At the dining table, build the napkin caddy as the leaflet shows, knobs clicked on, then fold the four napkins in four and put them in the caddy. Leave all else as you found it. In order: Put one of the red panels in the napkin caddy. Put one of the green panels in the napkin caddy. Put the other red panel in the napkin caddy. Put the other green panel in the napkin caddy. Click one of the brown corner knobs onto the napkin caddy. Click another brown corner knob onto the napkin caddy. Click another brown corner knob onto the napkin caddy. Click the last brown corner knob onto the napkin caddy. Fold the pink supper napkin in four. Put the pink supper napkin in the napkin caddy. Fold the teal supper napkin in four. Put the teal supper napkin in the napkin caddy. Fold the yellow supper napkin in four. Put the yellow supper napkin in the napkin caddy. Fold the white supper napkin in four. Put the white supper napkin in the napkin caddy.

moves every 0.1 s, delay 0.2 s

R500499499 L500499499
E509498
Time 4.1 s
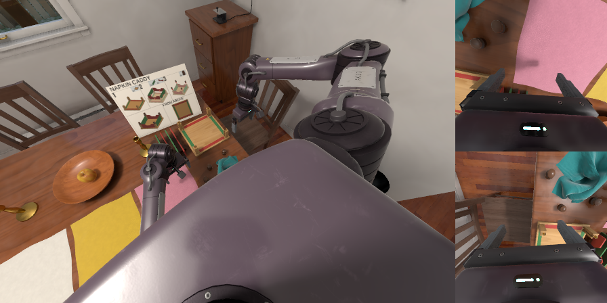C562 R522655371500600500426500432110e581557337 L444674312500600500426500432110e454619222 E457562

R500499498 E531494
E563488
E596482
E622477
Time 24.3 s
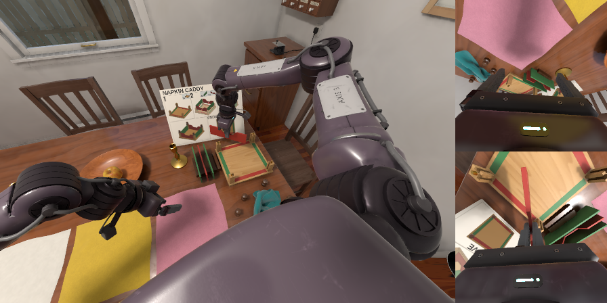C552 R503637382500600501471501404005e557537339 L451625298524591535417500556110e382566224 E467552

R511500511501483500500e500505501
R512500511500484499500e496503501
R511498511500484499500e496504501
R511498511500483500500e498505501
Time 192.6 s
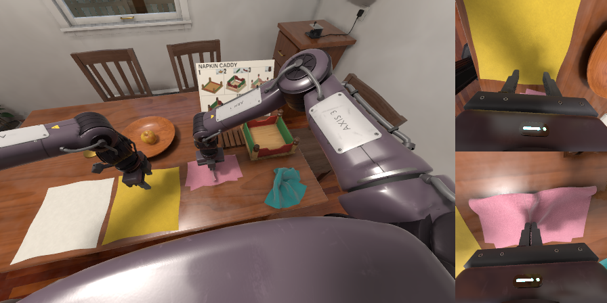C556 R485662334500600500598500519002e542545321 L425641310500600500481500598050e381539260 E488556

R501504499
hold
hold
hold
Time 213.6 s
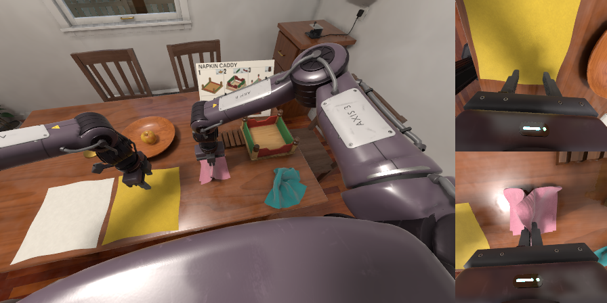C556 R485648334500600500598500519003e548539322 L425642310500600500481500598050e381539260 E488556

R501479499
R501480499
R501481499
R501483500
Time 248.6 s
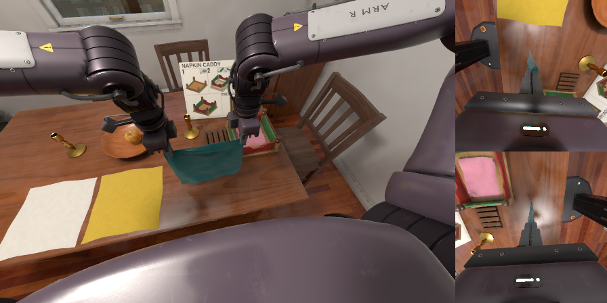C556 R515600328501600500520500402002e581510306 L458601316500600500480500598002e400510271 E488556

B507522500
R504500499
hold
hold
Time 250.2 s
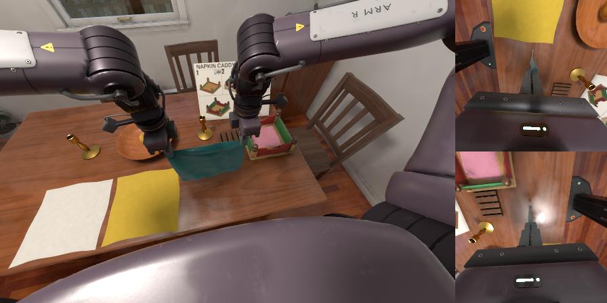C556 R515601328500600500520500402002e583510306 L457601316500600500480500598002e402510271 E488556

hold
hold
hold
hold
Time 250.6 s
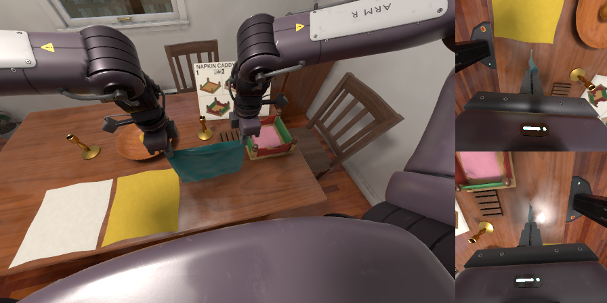C556 R515601328500600500520500402002e583510306 L457601316500600500480500598002e402510271 E488556

hold
hold
hold
hold
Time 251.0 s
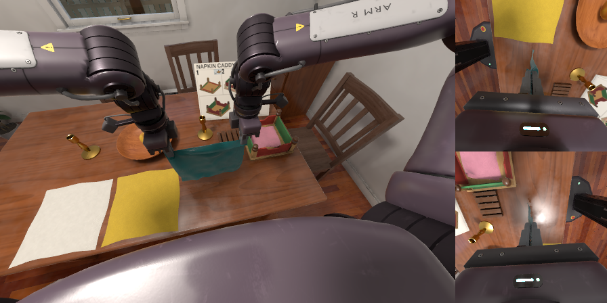C556 R515601328500600500520500402002e583510306 L457601316500600500480500598002e402510271 E488556

hold
hold
hold
hold
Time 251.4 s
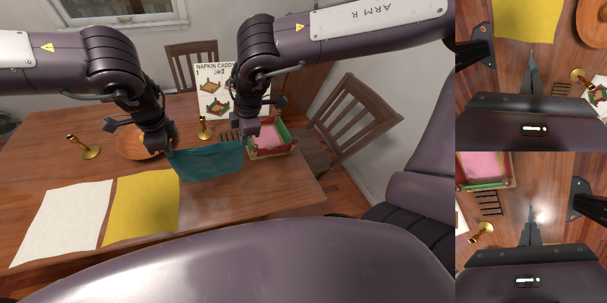C556 R515601328500600500520500402002e583510306 L457601316500600500480500598002e402510271 E488556

hold
hold
hold
R501500496 L500500496
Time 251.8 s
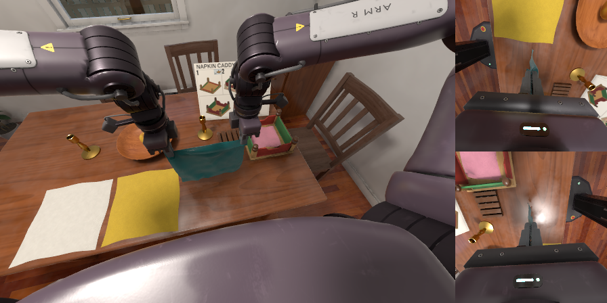C556 R515601328500600500520500402002e583510306 L457601316500600500480500598002e402510271 E488556

R501501493 L501501493
R502502489 L502502489
R503503485 L503503485
R504503482 L504503483
R504503481 L504503482
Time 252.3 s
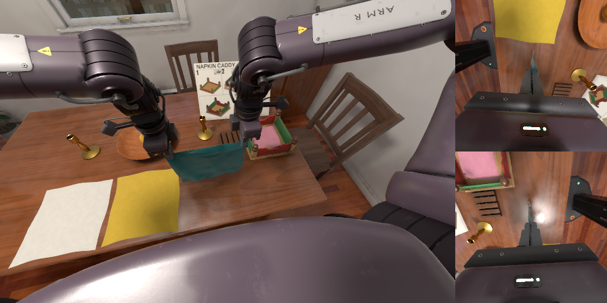C556 R516601325500600500520500402002e585510305 L458602312500600500480500598002e400510270 E488556

R504504481 L504503481
R504504481 L504504481
R504504482 L503504482
R504504482e503500498 L503504482
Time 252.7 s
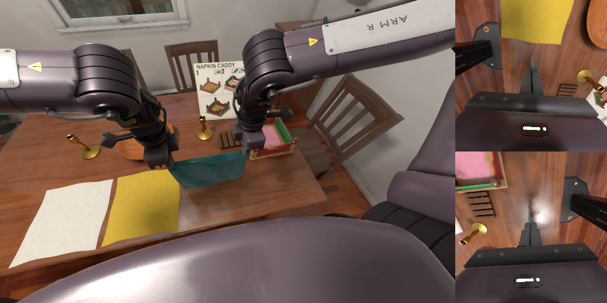C556 R517603317500600501520500402002e587511305 L460603305500600500480500598002e398511269 E488556

R503504481e503499498 L504503481e499499498
R503504482 L504504482e500499499
R503508486499500500500 L503508487e500502502
R502512492 L502512492
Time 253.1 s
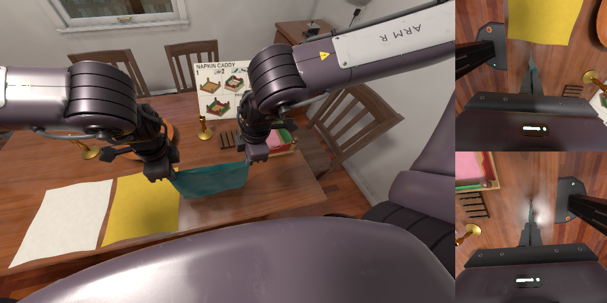C556 R519605309500600501520500402002e589511304 L461605297500600500480500598002e397511268 E488556

R500513501498500500500 L499513501499500500500
R498512509 L498512509498500499500
R497512513499500500500 L497512513
R497511513 L497511513499500500500
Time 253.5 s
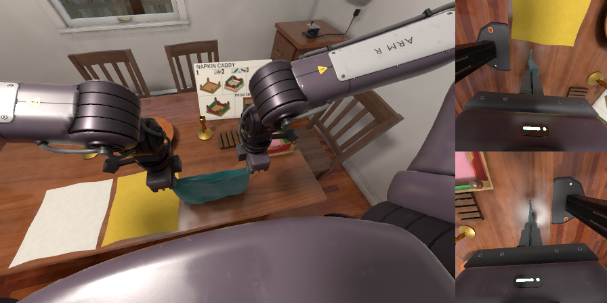C556 R519610308500600498520498402002e588514307 L461610296500600499480501598002e397514271 E488556

R497510512499500500500 L497511512
R498510512 L497510513499500500500
R498511513499501500500 L497510513
R497511513499501500500 L497511513499500500500
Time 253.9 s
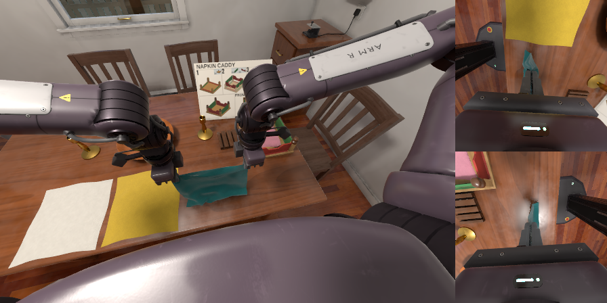C556 R518616314501600496520496402002e585517309 L460616302501600496480504598002e399517274 E488556

R497511513499500499500 L497511513
R497510513e489503506 L497510513499500499500
R497510513499500500500e490502505 L497510513
R497509513 L497510513
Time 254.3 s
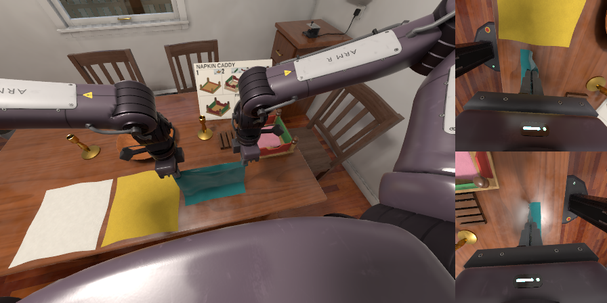C556 R517621320501600494520494402002e581519312 L459621308501600494480506598002e401520277 E488556

R497510513499500500500 L498510513499500500500
R497510514 L498510513e509504509
R497510514499500500500 L497510514499500500500
R497510513 L497510513
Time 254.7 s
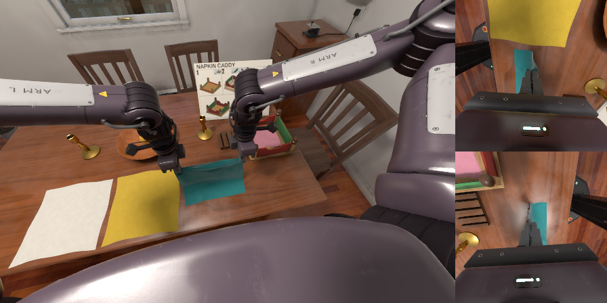C556 R515626326502600493520493402002e578522314 L458625315502600493480507598002e403522280 E488556

R497510513499500500500 L497509513
R497509513 L497509513499499500500
R497509513 L497510513
R498510513499500500500 L497510514499500500500
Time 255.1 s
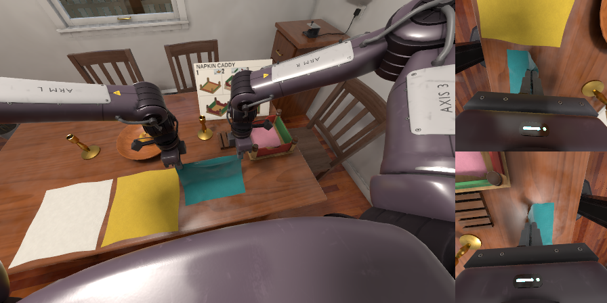C556 R514630333502600491520491403002e574525316 L456630321502600492480509598002e406525284 E488556

R498510513 L497510513
R497510514499500500500 L497510513
R497510514e488517507 L497510513499500499500
R497509513500500499500e490516506 L497509514
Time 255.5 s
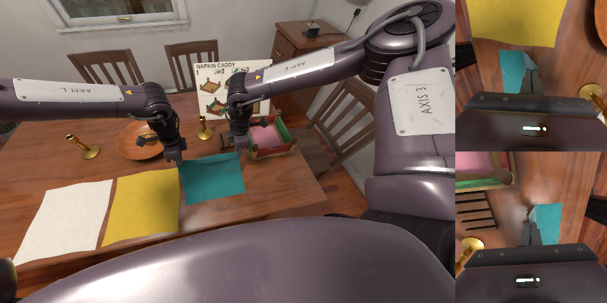C556 R513635339502599489520489403002e569528318 L455635327502599490480510597002e409529287 E488556

R497510513499500499500 L497510514499500500500
R497510513 L498510513
R497509513 L498509513499500500500e508516508
R498508511499500500500 L497508511
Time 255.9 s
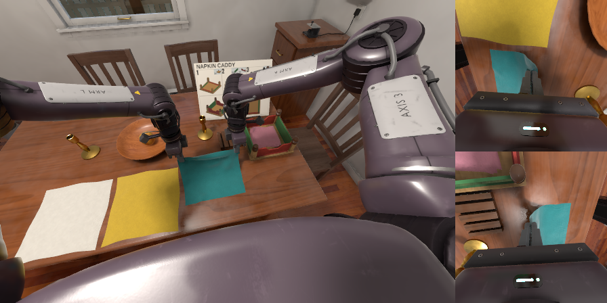C556 R511640346503599488520487403002e565534321 L453640334502599488480512597002e414532290 E488556

R498506508 L498506507
R499503505 L499504504
hold
hold
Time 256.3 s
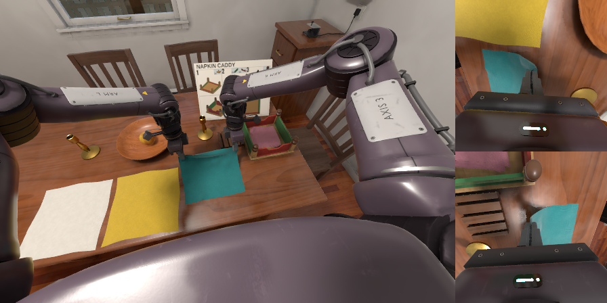C556 R510643350503599487520486403002e561536321 L453643338503599487480513597002e416537292 E488556

L500499499
hold
R500500499
L500499499
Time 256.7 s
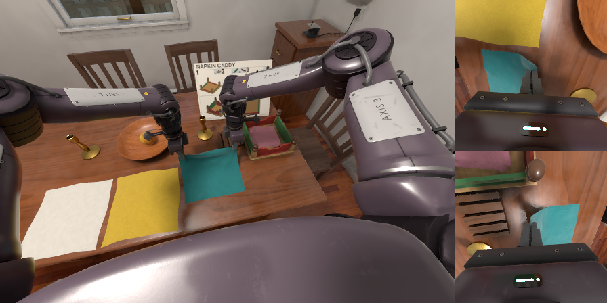C556 R510644351503599487520486403002e561536321 L453644339503599487480513597002e416537292 E488556

hold
hold
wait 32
R500500497 L500500497
R501501495 L501501495499500500500
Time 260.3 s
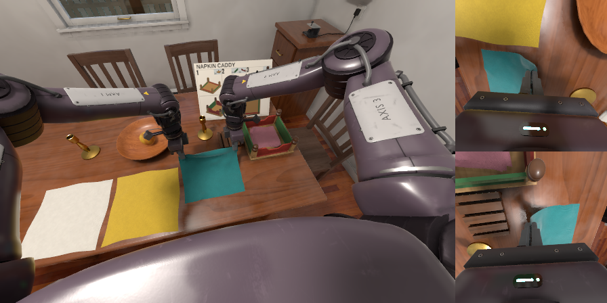C556 R510644351503599487520486403002e561536321 L453644339502599487480513597002e416537292 E488556

R502502491 L502502491
R502503488 L502503488
R502504487499501500500 L502504487
R502504486 L502504486
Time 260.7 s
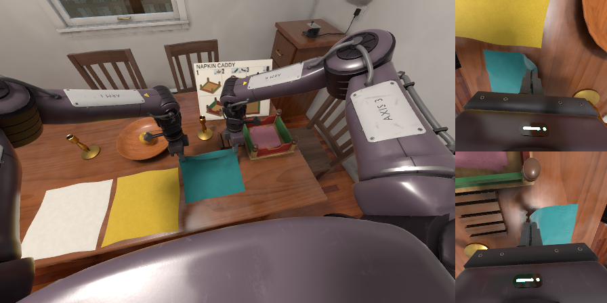C556 R511645348503599487520486403002e563537321 L453645336502599486480514597002e415537292 E488556

R503504485 L502504485499500499500
R503504486 L502504486
R503504486499500500500 L503504486
R503504486 L503504485499500500500
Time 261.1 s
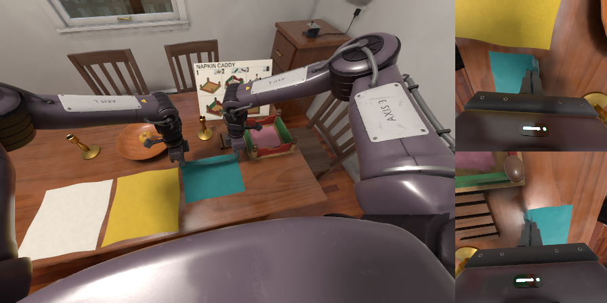C556 R512647342503599486519486403002e566538321 L454647330503599486480515597002e412538290 E488556

R503503486499500500500 L503504485
R503503485e500501500 L503503486499499500500
R502504485499500499500 L503504486498500500500
R503505486499500499500 L502504486
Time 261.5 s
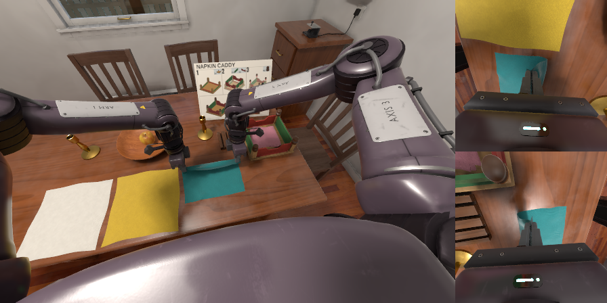C556 R513649336503599484519484403002e568539321 L455649324503599484480516597002e409540289 E488556

R503506486498500500500 L502505486499500499500
R503505486 L503505486499500499500
R503505486498500500500 L503506486498500500500e501503501
R503506487 L503506487498500500500e503503502
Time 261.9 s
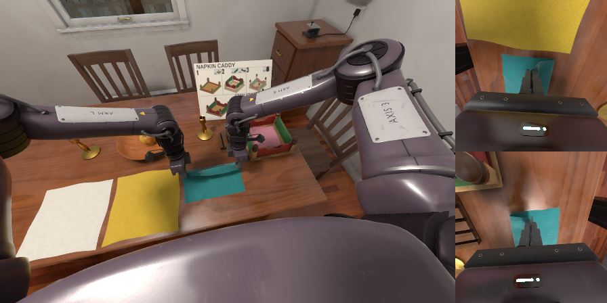C556 R514652330503598482520482404002e569540321 L457652319504598482480518596002e408541289 E488556

R503507487498500499500 L503507487498500499500e501504501
R502507487498500499500 L503507487498500499500
R502507487498500500500 L502507487498500500500
R502507488498500500500 L502507487498500500500
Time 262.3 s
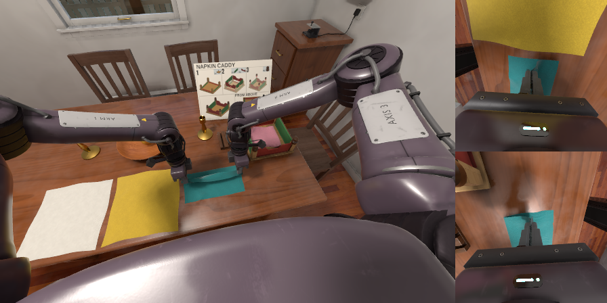C556 R515655325504598479519479404002e570542321 L458654313505598479481521596002e408542289 E488556

R503507488 L503507487
R502506488498500500500 L503506489498500500500
R502504491 L501504492
R501503495 L501503495
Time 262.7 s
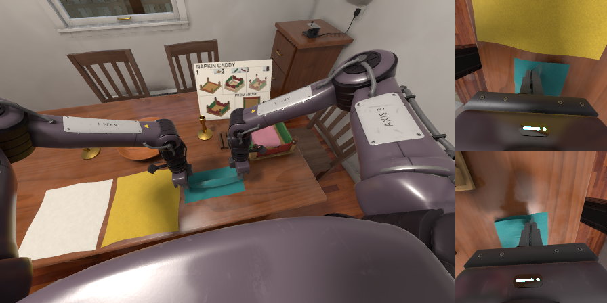C556 R516658320504597477519476405002e570545321 L459658308505597476481524595002e408545289 E488556

L501501497
R500500498500500499500 L500500498
R500499499
hold
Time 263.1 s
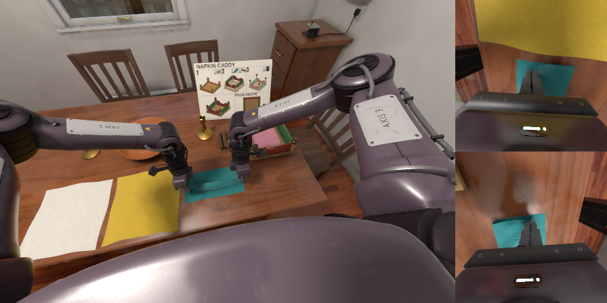C556 R516659319505597476519476405002e570545321 L459659307505597476481525595002e408545289 E488556

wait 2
R501500499 L500500499
R501502499502500501500 L500502499502500500500
R500504499504500501500 L500504499504499500500
R500505499505500501500 L501506499505499501500
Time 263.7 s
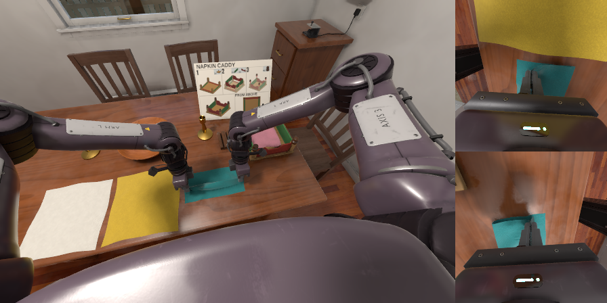C556 R516659319505597477519476405002e571546321 L459659307505597476481524595002e407546289 E488556

R501506500507500501500 L500507499507500501500
R501507500508500502500 L500508499509500501500
R500507499510500502500e510511498 L500507499510500502500e494508497
R500506499510500502500e511513498 L501506499510500502500e493512496
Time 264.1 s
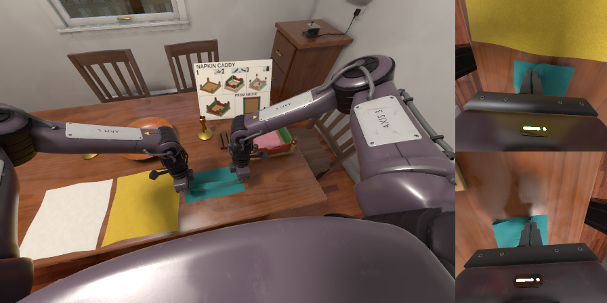C556 R517662319503599485520485403002e572547321 L459662307504599485480515597002e405547288 E488556

R501504500508500502500e508508498 L500504499508500502500e495508497
R500502500506500501500e504503500 L499502500506500501500
R500501499
hold
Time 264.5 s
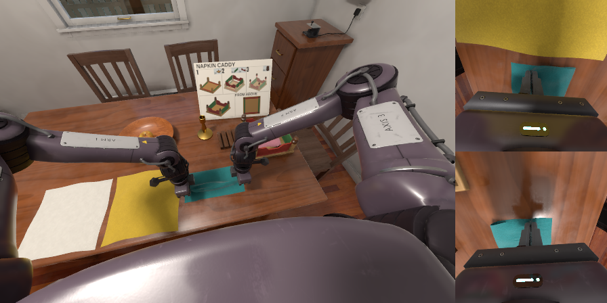C556 R517664319500600498520498402002e576550320 L459664307501600499480502598002e403550286 E488556

L500500499
hold
hold
hold
L500500499
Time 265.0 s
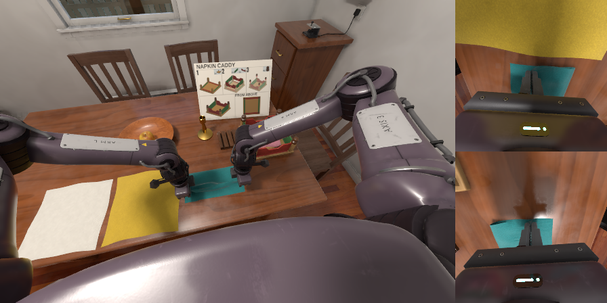C556 R517665319500600500520500402002e576551320 L459665307501600500480500598002e403550286 E488556

R500500499
L500501499
hold
R500500499 L500501499
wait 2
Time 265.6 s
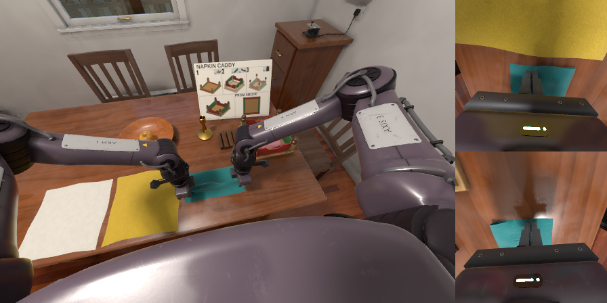C556 R516665319500600500520500402002e576551320 L459666307501600500480500598002e403551286 E488556

R501500499500500500510 L500500498500500501510
R501500497 L501500496
R501500494500500500518 L501500495500500500518
R501499494 L501500494
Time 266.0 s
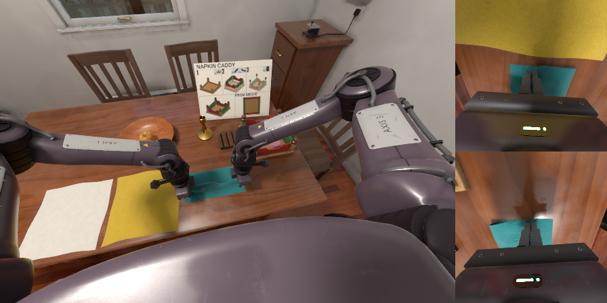C556 R517665319500600499520499402002e576551320 L459666307500600500480500598002e404551287 E488556

R501499495501500500526 L501500494500500500526
R501499495 L501499494
R501500494500500500509 L501500495500500500512
R501500495 L501500496
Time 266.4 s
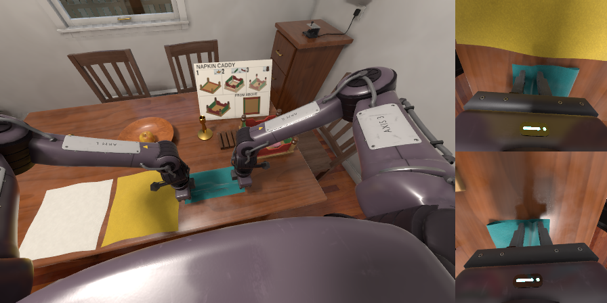C556 R517665317500600500520500402028e576551320 L460666304500600500480500598028e403551287 E488556

R501499495500500500506 L501499495500500500506
R501499495 L501500495
R501499496 L501500496
hold
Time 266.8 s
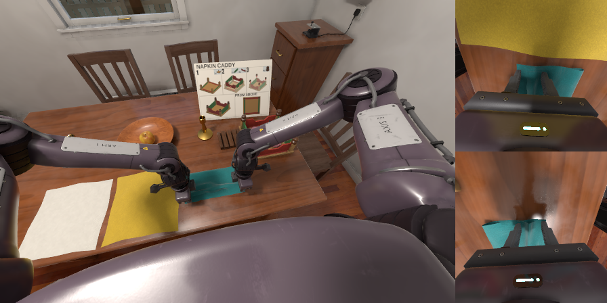C556 R517665315500600500520500402042e577551320 L460666303500600500480500598042e403551286 E488556

hold
hold
R500498499 L500498499
R499496499 L500495500
R498493500 L501492501
